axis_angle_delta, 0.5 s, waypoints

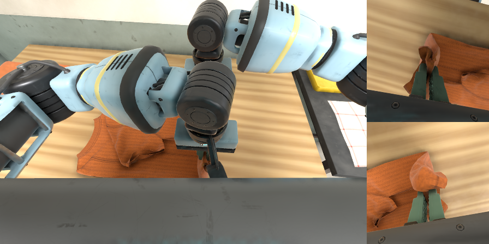R 478 -71 185, -1 -11 -99, -11 -99 11, 6. L 299 -52 186, 0 -9 -100, 12 99 -9, 7. Base. Head 0 57. Camera 145 -1 570, 54 0 -84, 0 -100 0

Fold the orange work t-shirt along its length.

right position: 0.0 0.0 0.0; rotation: -0.94 -0.11 0.33 0.1; gripper: 0.4
left position: 0.0 0.0 0.0; rotation: -0.73 0.67 0.12 0.1; gripper: 0.4
base: 0.9 8.3 0.0
